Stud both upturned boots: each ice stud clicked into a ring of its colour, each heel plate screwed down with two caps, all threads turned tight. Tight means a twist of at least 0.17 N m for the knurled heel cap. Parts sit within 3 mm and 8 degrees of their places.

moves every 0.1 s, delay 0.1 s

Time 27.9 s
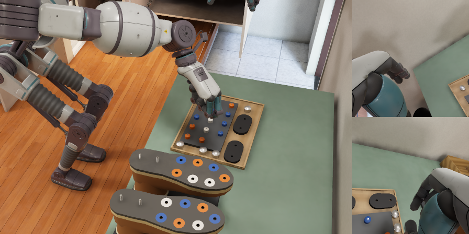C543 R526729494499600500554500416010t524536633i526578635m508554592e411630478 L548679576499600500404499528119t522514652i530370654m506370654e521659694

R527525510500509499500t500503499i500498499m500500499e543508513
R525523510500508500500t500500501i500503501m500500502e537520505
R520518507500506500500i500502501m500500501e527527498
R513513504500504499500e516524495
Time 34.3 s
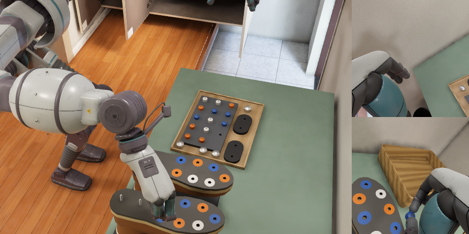C543 R490711394500600500542500409003t524541633i527573635m508556579e371665459 L548679576499600500404499528119t522514652i530370654m506370654e521659694

R500506501
R500512503
R500519504
R500522505
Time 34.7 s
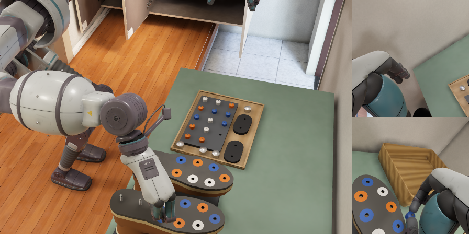C543 R490715395500600500542500409003t524541633i527573635m508556579e370667459 L548679576499600500404499528119t522514652i530370654m506370654e521659694

R500521504
R500516503
R500511501
R500508501
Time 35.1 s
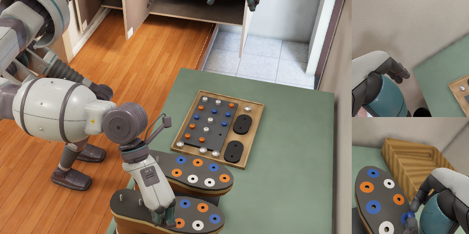C543 R490722396500600500542500409003t524541633i527573635m508556579e369669459 L548679576499600500404499528119t522514652i530370654m506370654e521659694

R500504500
hold
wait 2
Rt501504499i501496499
Rt500501500i500499500
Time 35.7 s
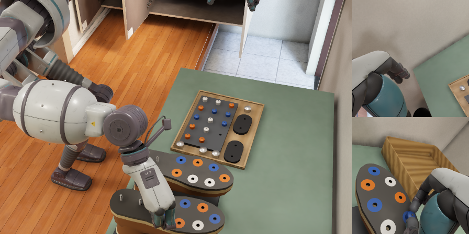C543 R490723396500600500542500409003t524541633i527573635m508556579e369669459 L548679576499600500404499528119t522514652i530370654m506370654e521659694

R500499500t500499500i500501500
hold
R500500500t500499499i500501499
Rt500499500i500501500
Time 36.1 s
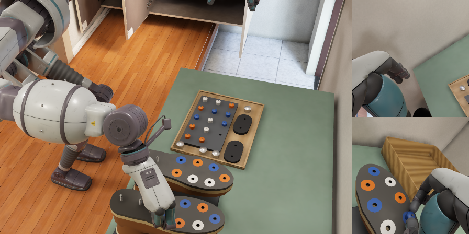C543 R490723396500600500542500409005t524540633i527574635m508556579e369669459 L548679576499600500404499528119t522514652i530370654m506370654e521659694

Rt500494500i499506500m500500501
R499499501i499506500m500499506
R499494501t500497500m500500507
R500488503t501502500i500501500m500500507
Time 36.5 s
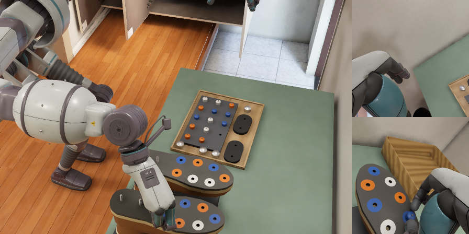C543 R490723396500600500542500409013t523535633i526580635m508555582e368669459 L548679576499600500404499528119t522514652i530370654m506370654e521659694

R502481511i500499500m500500507
R504479523m500499506
R507485537m500499505
R509494548m500500502
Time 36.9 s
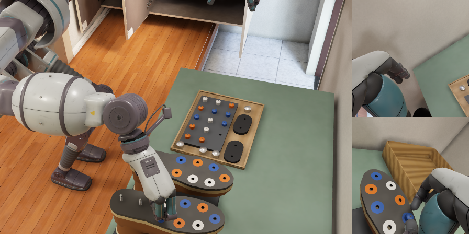C543 R491715403500600500542500409010t524537633i526580635m508555591e368667459 L548679576499600500404499528119t522514652i530370654m506370654e521659694

R510499553m500500502
R510499553
R509500553e505494501
R510499554e508493501
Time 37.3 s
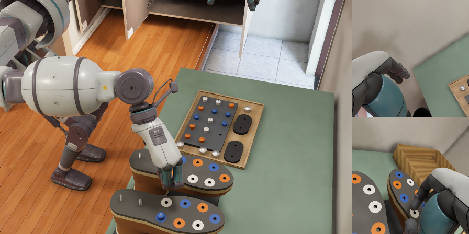C543 R495714425500600499542499409009t524538633i526579635m508555593e368666459 L548679576499600500404499528119t522514652i530370654m506370654e521659694

R510499554
R510499553
R510500553
R510500553
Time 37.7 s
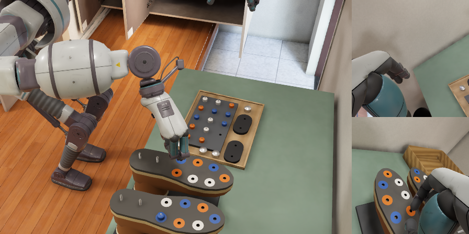C543 R499714447500600499542499409009t524538633i526579635m508555593e373660461 L548679576499600500404499528119t522514652i530370654m506370654e521659694

R510505553
R509512551
R509521548
R508528543
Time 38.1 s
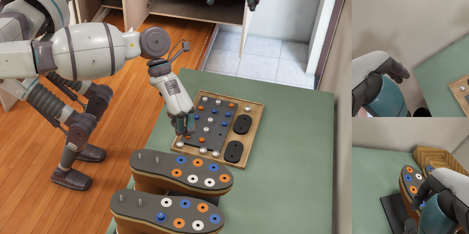C543 R504717469500600499542499409009t524538633i526579635m508555593e382652463 L548679576499600500404499528119t522514652i530370654m506370654e521659694

R507536538e526495504
R506541533e527500503
R506545531e529500504
R506544529e531501505
